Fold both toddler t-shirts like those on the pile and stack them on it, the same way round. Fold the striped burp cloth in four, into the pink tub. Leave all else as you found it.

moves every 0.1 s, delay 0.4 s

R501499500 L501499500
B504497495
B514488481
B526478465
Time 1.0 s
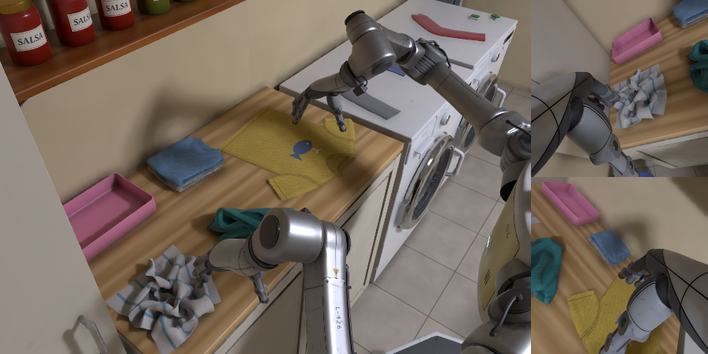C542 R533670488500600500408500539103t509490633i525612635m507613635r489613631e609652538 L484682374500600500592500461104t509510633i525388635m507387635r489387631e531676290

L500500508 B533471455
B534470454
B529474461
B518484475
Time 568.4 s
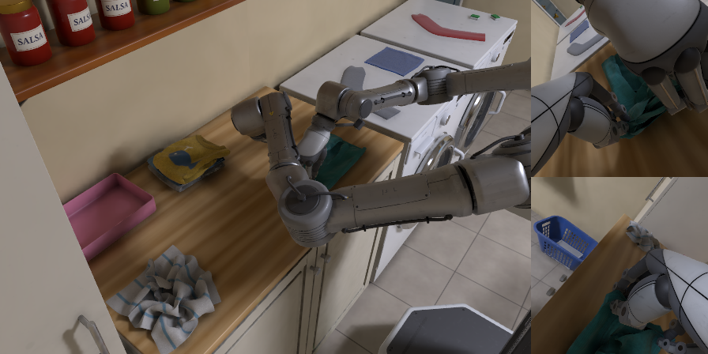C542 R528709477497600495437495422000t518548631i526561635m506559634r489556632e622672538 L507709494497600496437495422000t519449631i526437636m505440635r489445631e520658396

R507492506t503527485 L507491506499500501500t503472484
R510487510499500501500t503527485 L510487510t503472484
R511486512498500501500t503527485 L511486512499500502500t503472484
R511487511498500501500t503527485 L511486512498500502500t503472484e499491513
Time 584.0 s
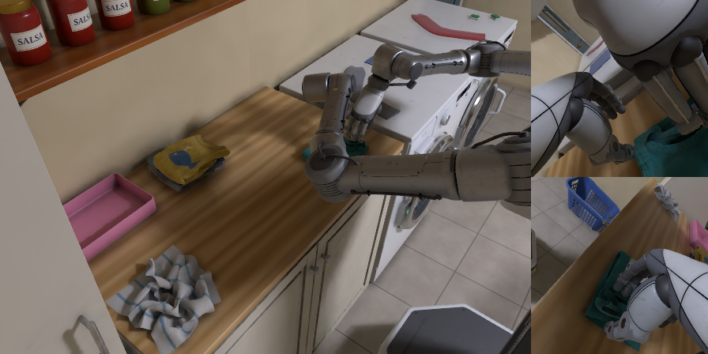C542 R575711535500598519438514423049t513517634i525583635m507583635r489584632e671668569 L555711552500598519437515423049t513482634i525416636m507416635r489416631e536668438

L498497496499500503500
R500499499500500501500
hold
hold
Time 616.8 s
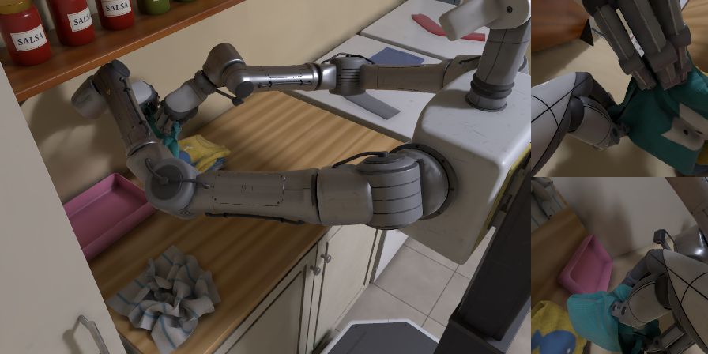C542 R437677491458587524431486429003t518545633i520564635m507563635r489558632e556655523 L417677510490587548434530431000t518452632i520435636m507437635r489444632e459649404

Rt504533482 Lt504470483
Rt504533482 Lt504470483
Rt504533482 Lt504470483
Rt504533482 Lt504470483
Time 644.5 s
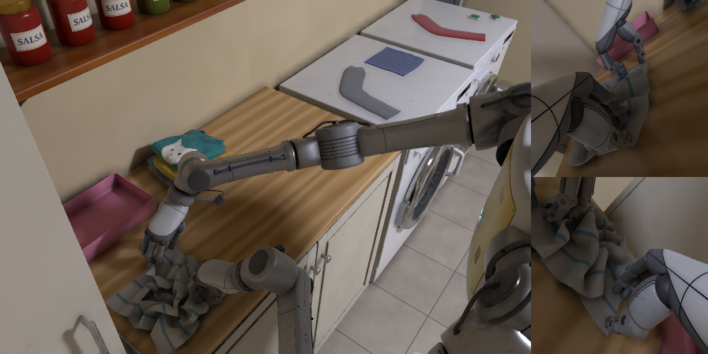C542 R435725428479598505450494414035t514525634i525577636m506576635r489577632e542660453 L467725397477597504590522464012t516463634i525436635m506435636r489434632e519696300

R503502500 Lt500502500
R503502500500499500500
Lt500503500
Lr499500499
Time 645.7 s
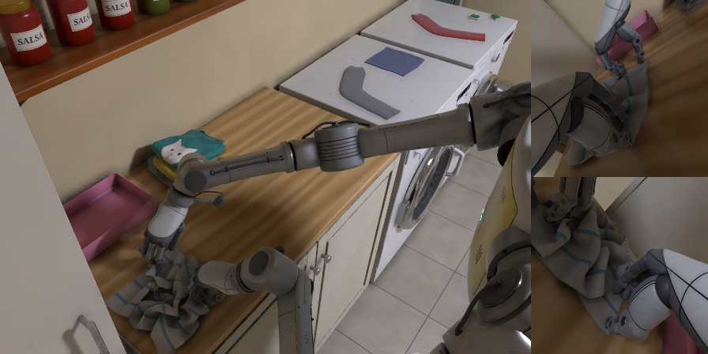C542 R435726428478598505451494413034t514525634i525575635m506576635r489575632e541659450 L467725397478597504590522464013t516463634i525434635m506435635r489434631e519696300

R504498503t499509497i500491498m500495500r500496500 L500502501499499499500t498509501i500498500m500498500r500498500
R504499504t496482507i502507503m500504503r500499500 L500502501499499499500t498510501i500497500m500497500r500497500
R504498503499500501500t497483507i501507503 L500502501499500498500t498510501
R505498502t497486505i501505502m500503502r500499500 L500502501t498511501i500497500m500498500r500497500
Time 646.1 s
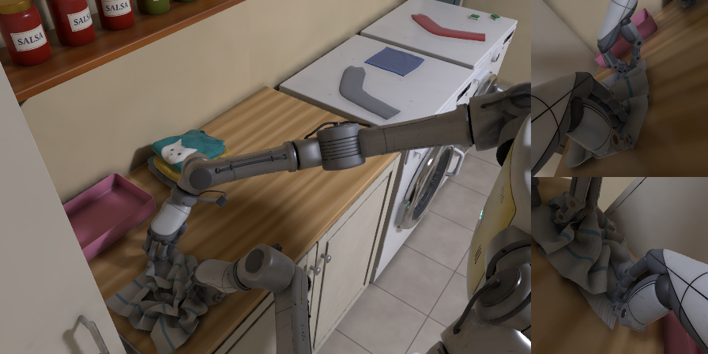C542 R436727428477597501451489414000t519552627i523562632m506567632r489570632e543662454 L466725398480598503591520463019t516467634i525432635m506431635r489431631e518695301

R505500503i500500501m500501501r500498500 L499502501500500499500t498511501m500498500
R504501503499500500500t500504500i499496499m500498500r500496500 L499502501499500499500t498512501i500498500m500497500r500497500
R504501503t501516495i498490497m500495498 L500502501499500498500t498512501i500498500
R504501503499500501500t503527488i498484493m500491496 L500502501t498512501i500497500m500497500r500497500
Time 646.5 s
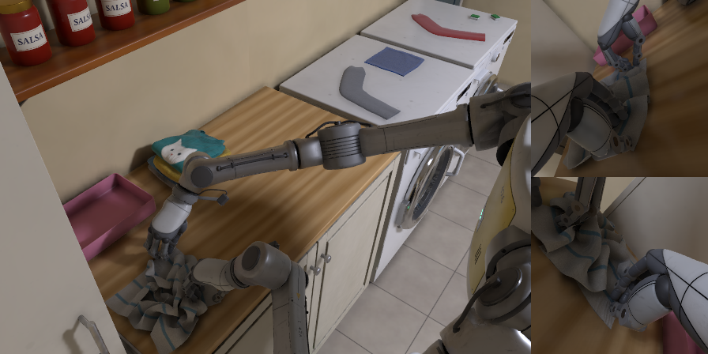C542 R436726430476597499451487414008t517542632i525566635m506567634r489567632e544663456 L465725398482598501592517464025t515470634i525428635m506428635r488428631e517695302

R503500503t503528485i498483493m500490496r500498500 L500502501499500499500t498511501
R503499503499500501500t501519490i499487495m500494498 L500502501499500499500t498510501m500498500
Rt497485506i501504502m500505504r500498500 Lm500498501
Rt497486506i501500502m500503504
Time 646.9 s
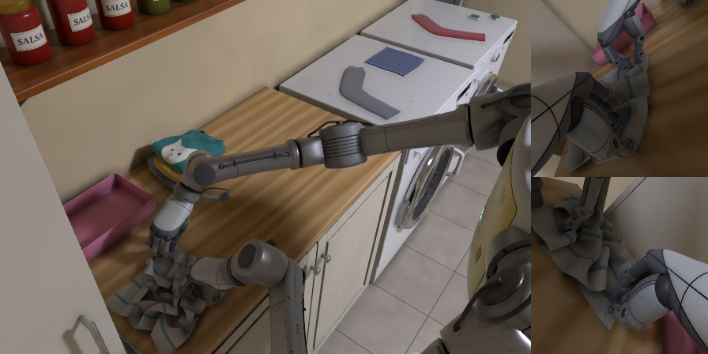C542 R437726431476597498451486414002t518546632i524563634m506565635r489564632e545664458 L464725398484599501592515463032t515474634i525426635m506426635r488425631e516694303

Ri500499501 Lt500498500i500501500m500500501r500503500
Rt499496502i500496500m500495500r500496500 Lt501491499i500503500m500502500r500505500
Rt500499502i500494500m500494500r500494500 Lt501488498i500505499m500503499
R503501501m500494500r500494500 L501502500500500500500t501490498r500503500
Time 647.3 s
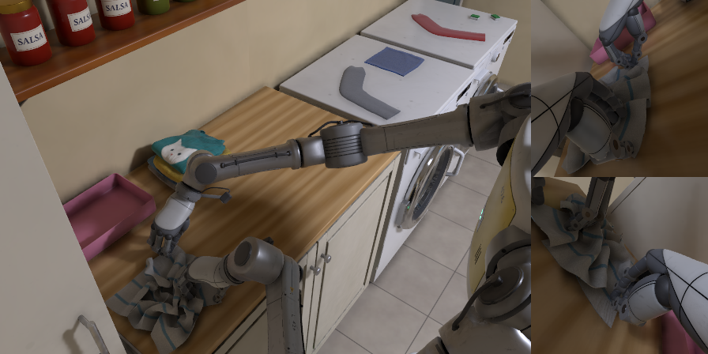C542 R437727431474597497451484414000t519553630i525563634m506559633r489562632e546665459 L464725399486599500592513463038t514478634i525424635m506424635r488423631e516694304

Rt500501501i500495500m500495500r500494499 Lt500496500i500502500m500502500r500503500
Rt500502501i499493499m500494499 Lt499501500
Rt500503500i499493498 Lt499502501i500499501r500502500
Rt501511496i498490496m499494497 Lm500501500r500502500
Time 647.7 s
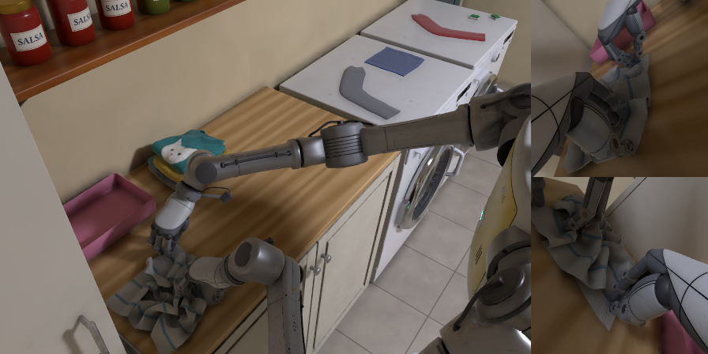C542 R437726431474597497451484414000t518546633i525560636m506558636r489558632e546665459 L464726399486599500592513463030t515472634i525427635m506425635r488427631e516694304

Rt503526487i495482492m499490494 Lr500502500
Rt505538478i493476488m499486492 Li500501500m500501500r500502500
Rt505537479i496474488
Rt505536479 Lr500501500
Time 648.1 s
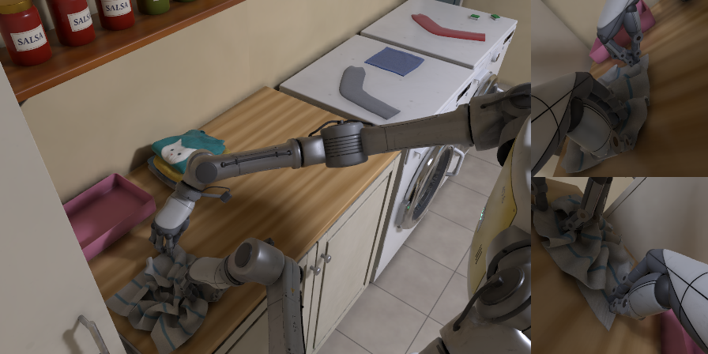C542 R437726431474597497451484414000t518548635i526557637m507554637r489552631e546665460 L464726399486599500592513463024t516468633i525428635m506427635r488430631e516694304

Rt504533480m500497498 Lr500501500
Rt504533480i494473487
Rt504533481
Rt504533481m500499500
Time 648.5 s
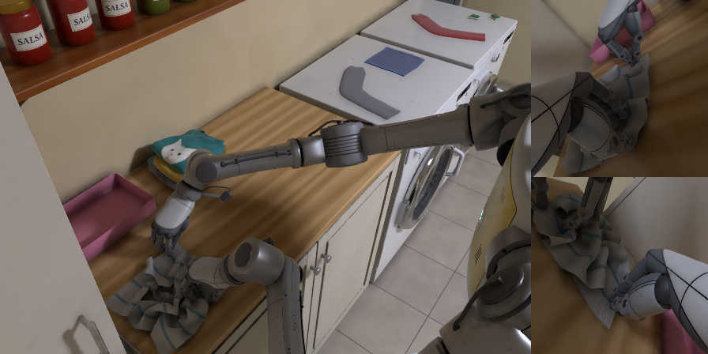C542 R437726432474597497451484414000t519552633i525559637m505544631r489552631e546665460 L464726399486599500592513463024t516468633i525428635m506428635r489432631e516694304

Rt504533480 Lt499502501
Rt504533480
Rt504533480 Lm500501500
Rt504533480 Lr500501500
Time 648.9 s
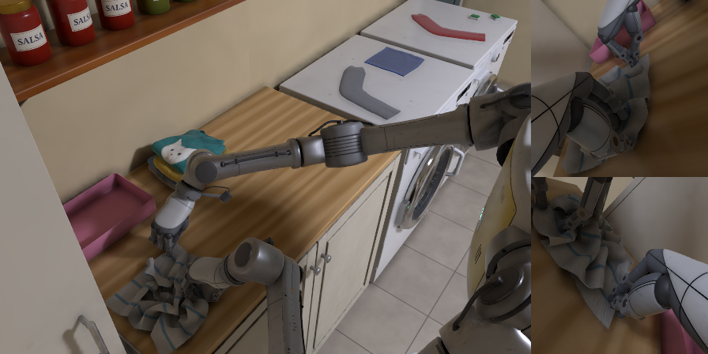C542 R437726432474597497451484414000t519552633i526558637m506542630r489552631e546665460 L464726399486599500592513463024t516468633i525429635m506428635r489433631e516694304

Rt504533480 Lt500502500i500501500
Rt504533480
Rt504533480
Rt504533480
Rt504533480
Rt504533480
Rt504533480
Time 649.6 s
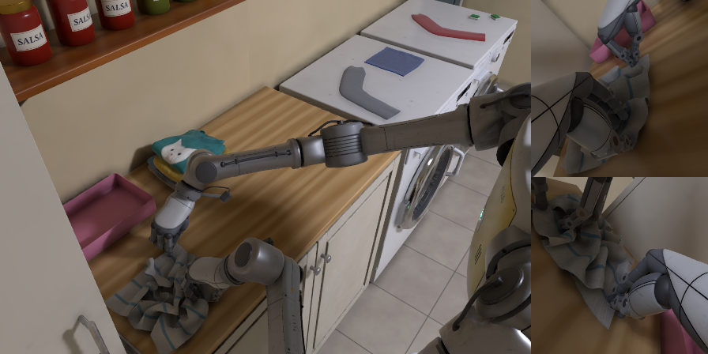C542 R437726432474597497451484414000t519553633i526558637m506543631r489552631e546665460 L464726399486599500592513463023t516468633i525430635m506429635r489434631e516694304

Rt504533480
Rt504533480
Rt504533480
Rt504533480
Rt504533480
Rt504533480
Rt504533480
Rt504533480
Rt504533480
Rt504533480
Rt504533480
Rt504533480
Rt504533480
Rt504533480
Rt504533480
Rt504533480
Rt504533480
Rt504533480
Rt504533480
Rt504533480
Rt504533480
Rt504533480
Rt504533480
Rt504533480
Rt504533480
Rt504533480
Rt504533480
Rt504533480
Rt504533480
Rt504533480
Rt504533480
Rt504533480
Rt504533480
Rt504533480
Rt504533480
Rt504533480
Rt504533480
Rt504533480
Rt504533480
Rt504533480
Rt504533480
Rt504533480
R504501499t504532481i493474488
R504499499t502523488i495481492m500502501r500502501
R503496499t500508497i497489496m501507503
R502493500t498492501i499499499m500510503r500506500
R502491500t499494501i501495498m501511504r500502500
R503493500t498492501i500500499m501514505r500504500
R503495500t499495501i500497499m501510504r500501500
R503497500500501499500t499492502i499501499m500511504r500505500
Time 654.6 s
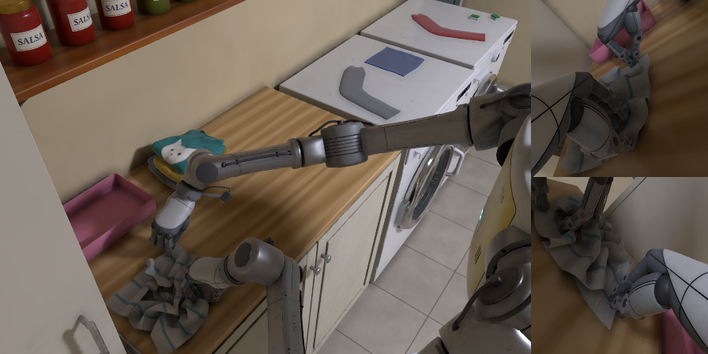C542 R437726431475597497451484414000t519552633i524560637m506544631r489553632e546665460 L464726399486599500592513463023t516468633i525430635m506429635r489434631e516694304

R502498499501501499500t499494501i499499499m500507502r500502500
R502499499502501499500t499494501i500504500m500506501r500505500
R502499498t500498500i500501500m500501500r500501500
R502499498502500500500t499496500i500504500m500504500r500504500
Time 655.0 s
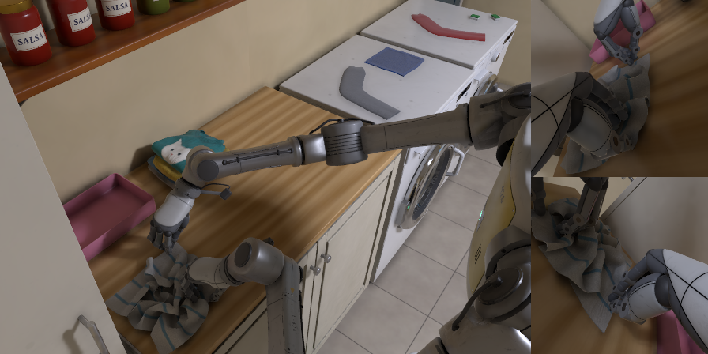C542 R437723431474597497451485414000t518548633i526560636m506552633r489557631e546665462 L464726399486599500592513463023t516468633i525430635m506429635r489434631e516694304

R502499498502501499500t500499500i500501500m500501500r500501500
R503498497t499496500i500504500m500504500r500504500
R502498497501500499500t500499500i500501500m500501500r500501500
R502499498502500499500t499496500i500504500m500504500r500504500
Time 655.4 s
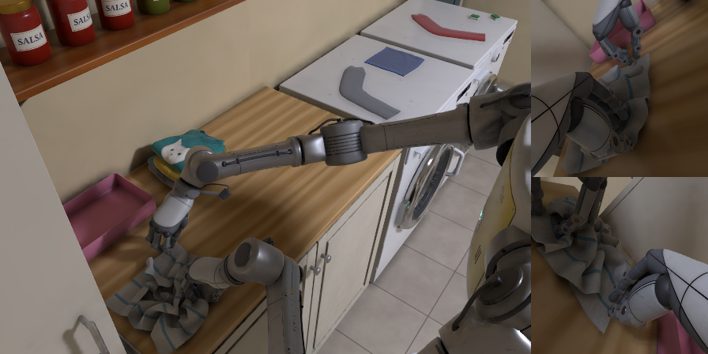C542 R437723431476597499450487414004t517540635i525561636m506561635r489562631e546665461 L464726399486599500592513463023t516468633i525430635m506429635r489434631e516694304

R502499498502501499500t500499500i500501500m500501500r500501500
R502499498t499496500i500504500m500504500r500504500
R502499498502501500500t500499500i500501500m500501500r500501500
R502499499502501499500t499496500i500504500m500504500r500504500
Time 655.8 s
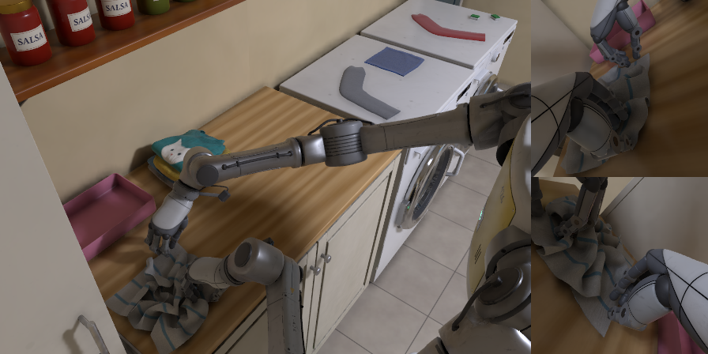C542 R437723430477597502449490415010t516537635i525564636m506564635r489565631e545664460 L464726399486599500592513463023t516468633i525430635m506429635r489434631e516694304

Rt499494500i500506500m500506500r500506500
R503499499501500500500t499491500i500509500m500509500r500509500
R503500500t499491500i500509500m500509500r500509500
R503501501
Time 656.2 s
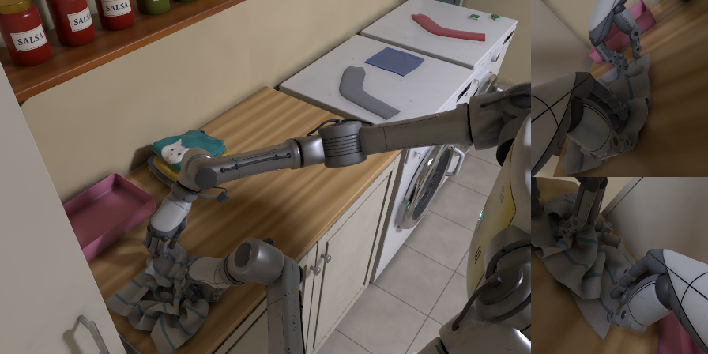C542 R437724429478598505448493415016t516534635i525567636m506567635r489568631e545664459 L464726399486599500592513463023t516468633i525430635m506429635r489434631e516694304

R502501500
R502502500
R502501500
R503502500
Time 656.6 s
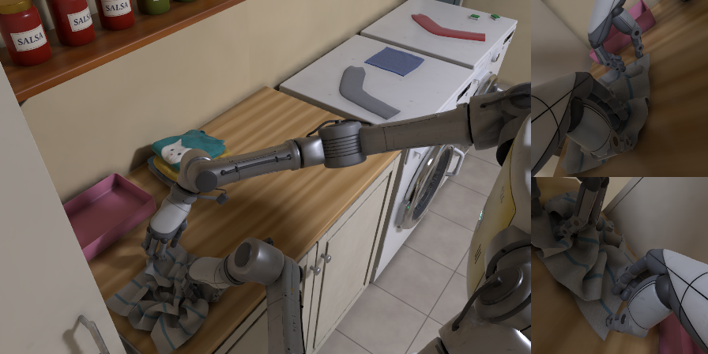C542 R437724429479598506448495415034t514526635i525576636m506576635r489577631e544663458 L464726399486599500592513463023t516468633i525430635m506429635r489434631e516694304

R503503500
R503503500
R503503500
hold
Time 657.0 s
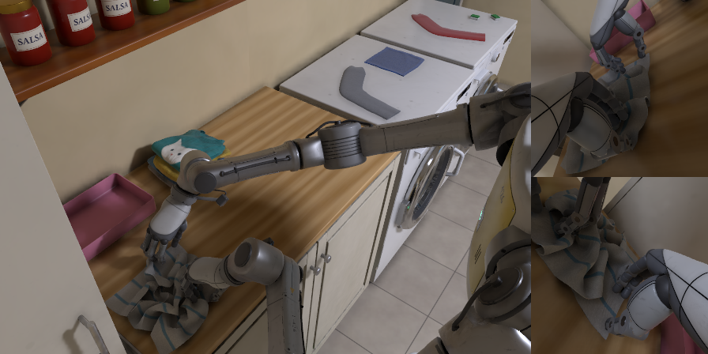C542 R437725429479598506448494415039t514523635i525579636m506579635r489580631e544663457 L464726399486599500592513463023t516468633i525430635m506429635r489434631e516694304

hold
R503503501t501504500i500499500r500497500
R504503502499500500500i500498500m500498500r500498500
R504503503t500503500i500499500m500499500r500496500
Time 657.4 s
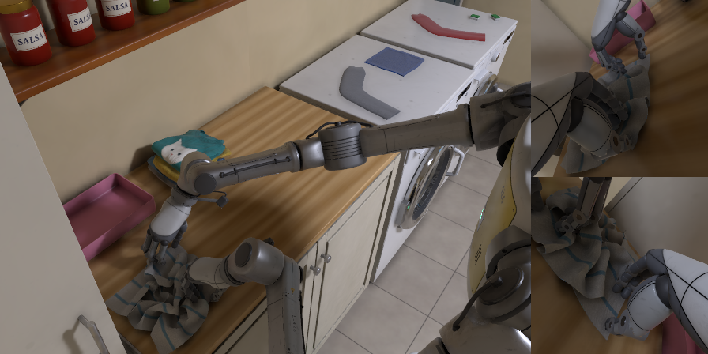C542 R437726429479598507448495415039t514523634i525579636m506579635r489580631e544663456 L464726399486599500592513463023t516468633i525430635m506429635r489434631e516694304

R504503503498500500500t501512498i499494499m500497500r500495500
R504503503t502523493i499487497m500494498
R504503502t504535488i498481495m500490497r500497500
R504502501499500501500t503531487i499483495m500490497r500497500e501500503
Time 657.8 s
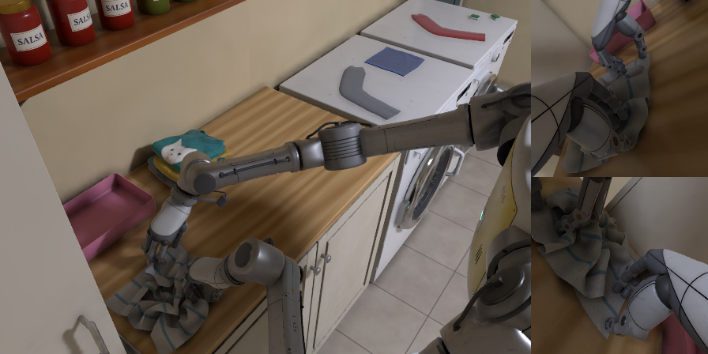C542 R437726429479598507448495415037t514524634i525578636m506578635r489578631e544663456 L464726399486599500592513463023t516468633i525430635m506429635r489434631e516694304

R504500503499500501500t501518492i499488496m500492498r500496500
R504500504499500501500t499510496i499490497m500494499r500495500
R504500503t499506498i499491497m500497500r500495500
Rt496478508i501505503m500505504r500501500
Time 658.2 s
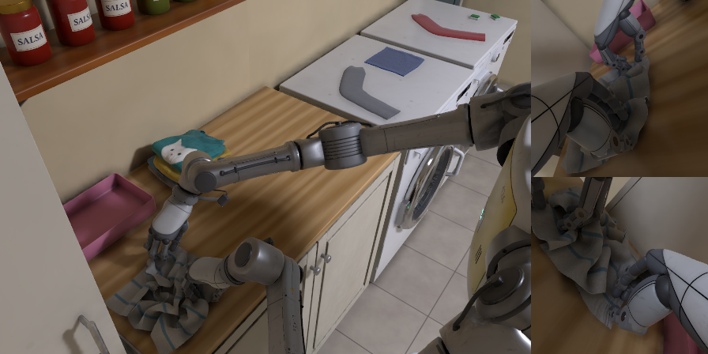C542 R437727430480598506448494415005t518547629i524565633m506572633r489573631e544664457 L464726399486599500592513463023t515468633i525430635m506429635r489434631e516694304

Ri501506503r500502500
Ri501507503
R503501501500500500500t498491502i501508502
R502502501t498492502
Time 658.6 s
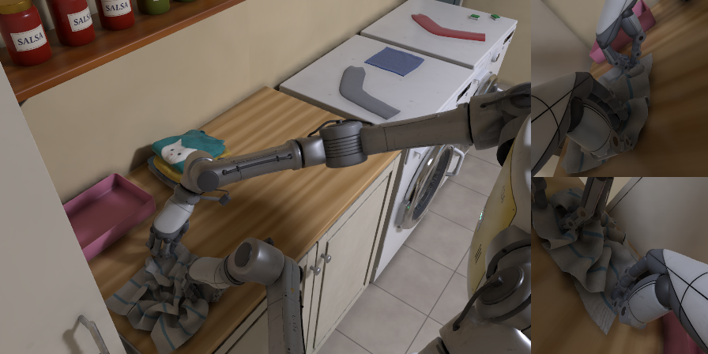C542 R438727431478598504448492415000t520554627i524563633m506563632r489567631e545664460 L464726399486599500592513463023t516468633i525430635m506429635r489434631e516694304

Rt498492502i501505501
Rt498491502i501504501
Rt498491502
R502499501t498490502i501502501 L501499501
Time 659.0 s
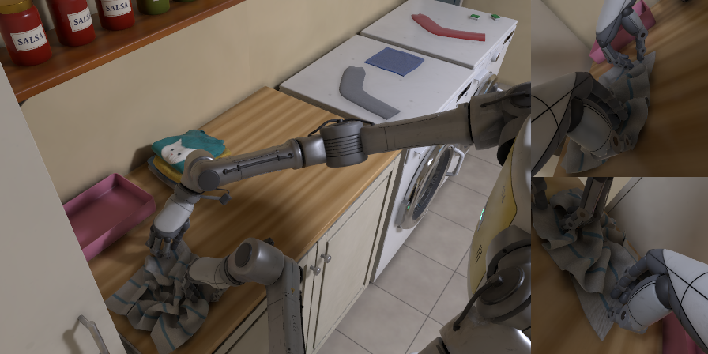C542 R438726431478598504448492415014t517538633i524567635m506569636r489569631e546664460 L464726399486599500592513463023t516468633i525430635m506429635r489434631e516694304

Rt498490502
Rt498492502i500498500
Rt499494501i499497499
Ri499497499 L501500500
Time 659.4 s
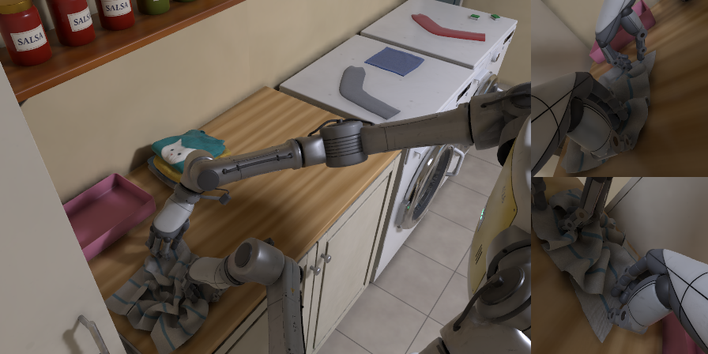C542 R438726431478598504448492415017t516536633i525570636m506569636r489569631e545664460 L464726399486599500592513463023t516468633i525430635m506429635r489434631e516694304

R503501501t499496500
hold
R503500501i500501500m500501500r500501500
R503498501
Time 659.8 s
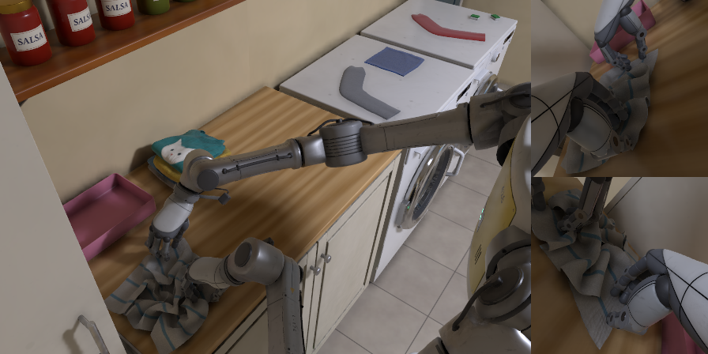C542 R438726431478598504448492415023t515530635i526570636m506569636r489569631e545664460 L464726399486599500592513463023t515469634i525430635m506429635r489434631e516694304

R503495501m500502500r500502500
R502494500
R502494500t500501500i500502500m500502500r500502500
R502495500t501503500
R503496501t500502499m500501500
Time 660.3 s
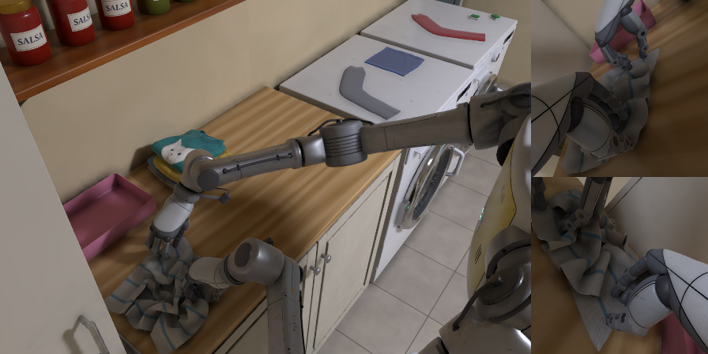C542 R438726431478598504448492415025t515528635i525570636m506569636r489570631e546664460 L464726399486599500592513463023t515469634i525430635m506429635r489434631e516694304

R503497501499502499500i500501500m500501500r500502500
R503498502499504499500r500501500
R504498502499504499500t500498500i500502500m500502500r500502500
R505499503499504499500
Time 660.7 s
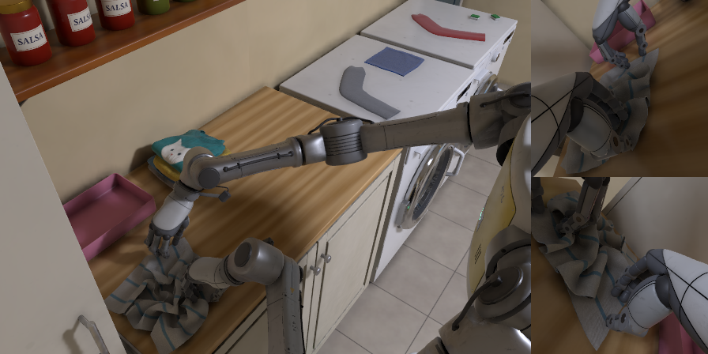C542 R438724431478598504448492415027t515528635i525571636m506571636r489572631e546664461 L464726399486599500592513463023t515469634i525430635m506429635r489434631e516694304

R506499504499504499500t500498500i500503500m500503500r500503500
R506499505500504498500i500501500m500502500r500501500
R506499505500503498500t500498500i500502500m500503500r500502500
R506499505499503499500m500501500
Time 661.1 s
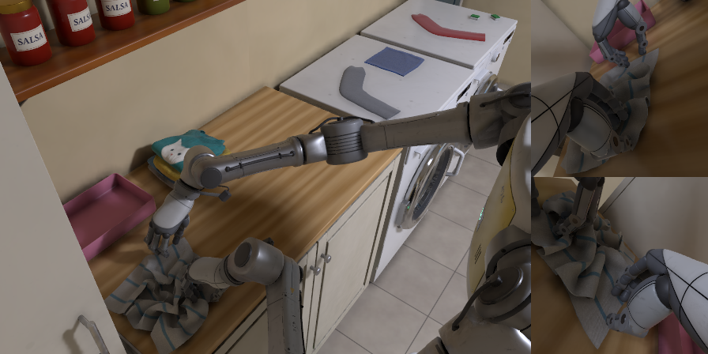C542 R438723432480598504444492418028t515528634i525573636m507573636r489573631e546665463 L464726399486599500592513463023t515469634i525430635m506429635r489434631e516694304

R506499505499504499500t500497500i500503500m500502500r500503500
R506500505499504498500t500498500i500501500m500501500r500501500
R506500505499504498500t500497500i500503500m500503500r500503500
R505499504499504499500t500499500i500501500m500501500r500501500
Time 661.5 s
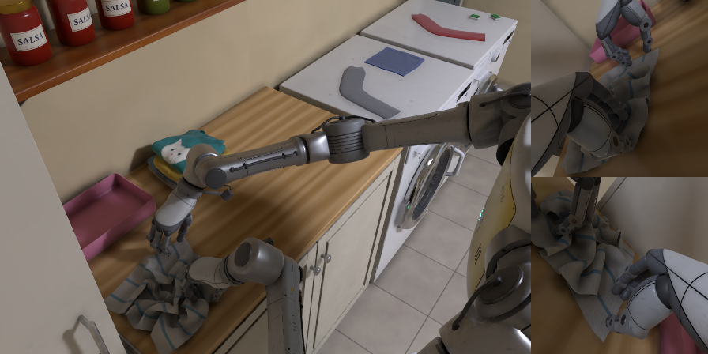C542 R440723433483598505439493421033t515526634i525575636m507576636r489576632e548666465 L464726399486599500592513463023t515469634i525430635m506429635r489434631e516694304

R504499502499504499500t500497500i500503500m500503500r500503500
R502499501500503499500
R502500501500502499500
R502500500
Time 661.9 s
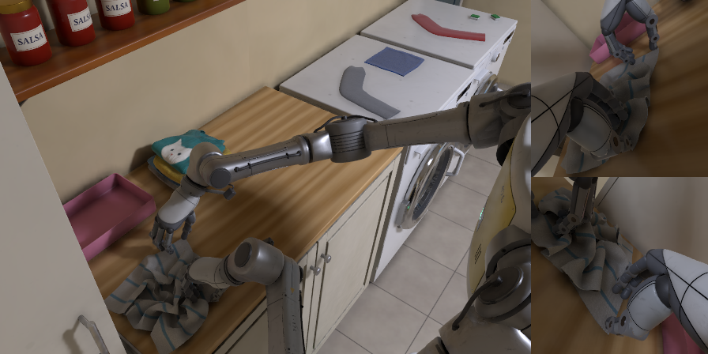C542 R442724435485599504434493425037t514524634i525578636m507578636r489578632e550668468 L464726399486599500592513463023t515469634i525430635m506429635r489434631e516694304

R502501500
R502502500
R502502500
R502502500
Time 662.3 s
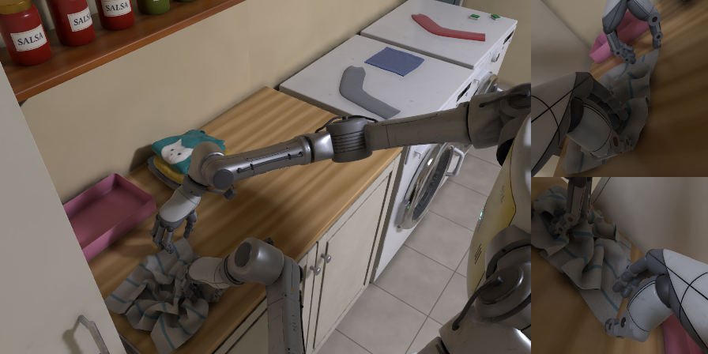C542 R442724436487599504431494428043t514521634i525580636m507581636r489581632e551668469 L464726399486599500592513463023t515469634i525430635m506429635r489434631e516694304

R502503500
R502503500
R502503500
R502504500
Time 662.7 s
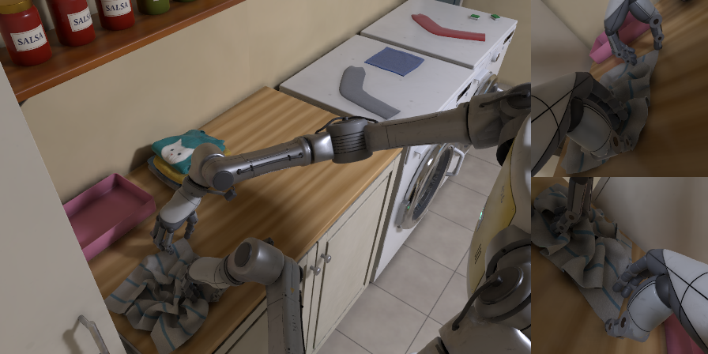C542 R442725436487599504431494428043t514521634i525580636m507581636r489581632e551669469 L464726399486599500592513463023t515469634i525430635m506429635r489434631e516694304

hold
hold
hold
R502504501
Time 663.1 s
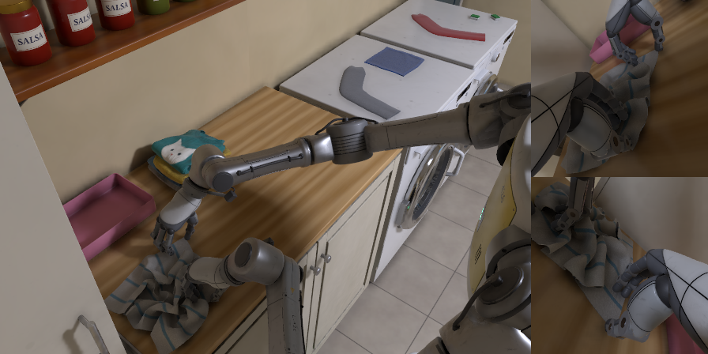C542 R442726436487599504431494428043t514521634i525581636m507581636r489581632e551669468 L464726399486599500592513463023t515469634i525430635m506429635r489434631e516694304

hold
hold
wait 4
Rt500500501
hold
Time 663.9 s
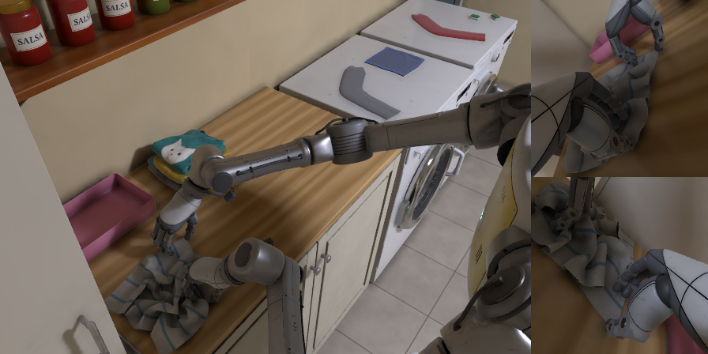C542 R442726436488599505431495428043t514521634i525581636m507581636r489581632e550669468 L464726399486599500592513463023t515469634i525430635m506429635r489434631e516694304

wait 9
Rt500500499
hold
hold
hold
hold
Rt500500501
hold
hold
hold
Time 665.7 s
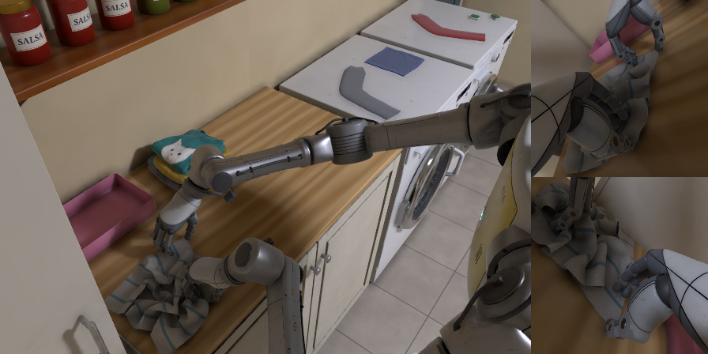C542 R442726436488599505431495428043t514521634i525581636m507581636r489581632e550669468 L464726399486599500592513463023t515469634i525430635m506429635r489434631e516694304

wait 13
Rt500501501m500499500r500499500
Ri500499500
R502503501500500500500t500501500
Rt500503500i500497500m500498500r500498500
R501503500t500504499i500497499r500497500
R502502500499500501500t501511498i499494499m500497499r500495500
Rt502522495i499489497m500494498
R502502501498500501500t502525494i499488497m500494498r500495500
R501501501498500502500t502527491i499485496m500491498r500495500
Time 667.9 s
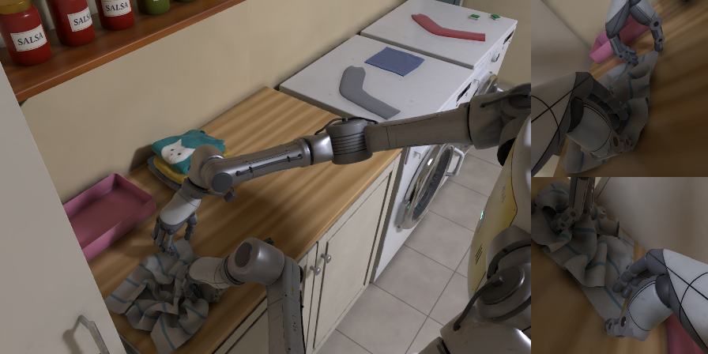C542 R442726436488599505431496428041t514522634i525579636m507579636r489580632e550668467 L464726399486599500592513463023t515469634i525430635m506429635r489434631e516694304

Rt501520492i499488497m500492498r500495500
R502499500499500502500t500513494i499490497m500492498r500495500
R502499500498500501500t500511495i499489497m500494499r500495500
Rt499508497i499490497r500495500
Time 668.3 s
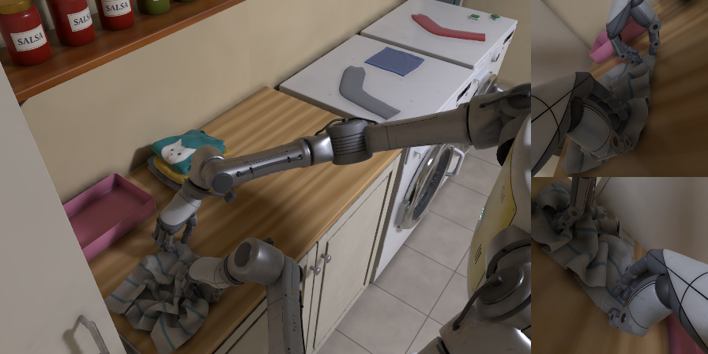C542 R442727436487599504431494428014t517540631i524568633m507573634r489575632e550669468 L464726399486599500592513463024t515469634i525430635m506429635r489434631e516694304

Rt499506499i499491498m500498501r500496500
Rt498501501i499493499m500500502r500496500
Rt498497502i500496499
Rt498496502i500497500r500497500
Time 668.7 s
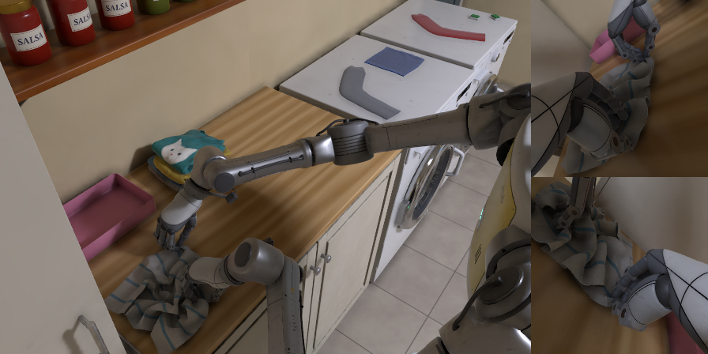C542 R442727436485599502431491428000t519550628i524564633m507564632r489568632e551670469 L464726399486599500592513463024t515469634i525430635m506429635r489434631e516694304

Rt498495502r500497500
Rt498495503i500500501m500501501
Rt498494503
Rt499495502i500501501
